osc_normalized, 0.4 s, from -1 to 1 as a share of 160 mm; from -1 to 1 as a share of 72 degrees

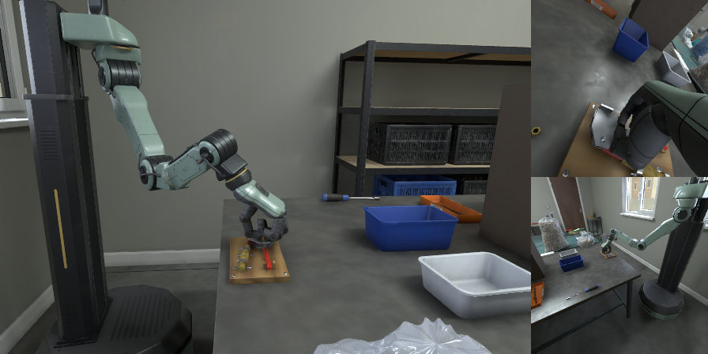R 482 -531 28, -6 8 -99, 95 -31 -9, 0, tips 22 44 128, 25 68 129, 8 52 85, -13 48 75. Base. Camera 316 -1266 361, 22 95 -22, 97 -22 1

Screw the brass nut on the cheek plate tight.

[-0.012, 0.004, 0.000, -0.027, 0.043, -0.488, 1.00, -0.002, -0.014, 0.007, -0.003, 0.012, 0.010, 0.000, 0.000, -0.030, 0.000, 0.006, -0.024, 0.000, 0.000, 0.000]
